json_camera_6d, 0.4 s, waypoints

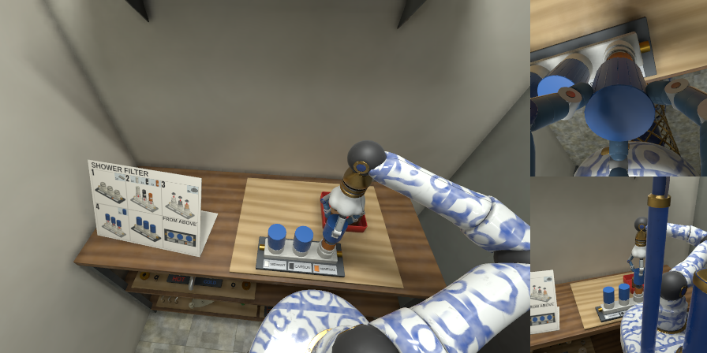R 209 133 672, -1 68 73, 62 58 -53, 51, tips 0 -32 146, 30 17 146, -29 17 146. Base. Head 5 47. Camera 816, 0 -68 -73
{"arm": {"position": [0.209, 0.133, 0.672], "rotation": [0.782, -0.447, 0.434, 0.623, 0.577, -0.529], "gripper": 0.051, "thumb": [0.000, -0.032, 0.146], "index": [0.030, 0.017, 0.146], "middle": [-0.029, 0.017, 0.146]}, "base": [0.000, 0.000, 0.000], "head": [0.079, 0.822]}

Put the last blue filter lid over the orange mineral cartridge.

{"arm": {"position": [0.208, 0.144, 0.682], "rotation": [0.785, -0.445, 0.431, 0.619, 0.579, -0.531], "gripper": 0.037, "thumb": [0.000, -0.018, 0.141], "index": [0.013, 0.006, 0.140], "middle": [-0.012, 0.008, 0.140]}, "base": [0.000, 0.000, 0.000], "head": [0.078, 0.822]}
